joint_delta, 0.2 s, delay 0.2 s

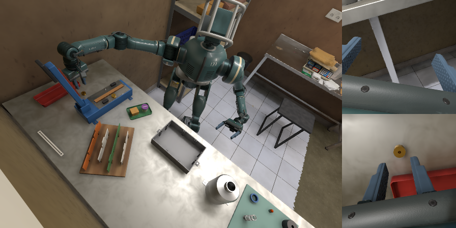R joints 111 68 -100 50 -90 102 -91, 450 -621 884, 0 0 -100, 95 -30 0, 35. L joints -32 31 22 120 -64 43 -104, 382 277 744, 76 -65 -7, -61 -67 -42, 110. Torso joints 207. Base. Camera 975 -131 1585, -59 3 -81, -21 96 19

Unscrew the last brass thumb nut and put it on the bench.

R533506524604508557770500 B500500500
